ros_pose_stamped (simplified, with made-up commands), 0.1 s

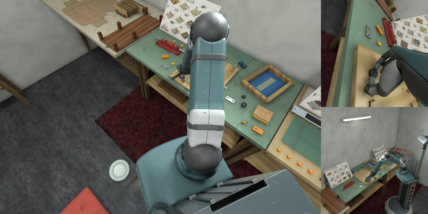R 587 -220 -2, -3 -20 -98, 99 -15 0, 13, tips 17 24 107, 18 62 107, 6 44 67. Base. Camera 2 150 766, 47 -18 -86, -35 -94 0
pose: {position: {x: 0.5866, y: -0.2202, z: -0.0020}, orientation: {x: 0.754, y: 0.650, z: -0.075, w: 0.065}}
gripper: {position: 0.0135}
thumb: {thumb_x: 0.0170, thumb_y: 0.0242, thumb_z: 0.1065}
index: {index_x: 0.0180, index_y: 0.0617, index_z: 0.1074}
middle: {middle_x: 0.0061, middle_y: 0.0436, middle_z: 0.0671}
base: {forward: 0.0000, left: 0.0000, turn_left: 0.000}

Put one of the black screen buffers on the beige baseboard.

pose: {position: {x: 0.5866, y: -0.2202, z: -0.0021}, orientation: {x: 0.754, y: 0.649, z: -0.076, w: 0.066}}
gripper: {position: 0.0201}
thumb: {thumb_x: 0.0165, thumb_y: 0.0201, thumb_z: 0.1075}
index: {index_x: 0.0170, index_y: 0.0673, index_z: 0.1068}
middle: {middle_x: 0.0061, middle_y: 0.0437, middle_z: 0.0672}
base: {forward: -0.0001, left: 0.0000, turn_left: 0.000}
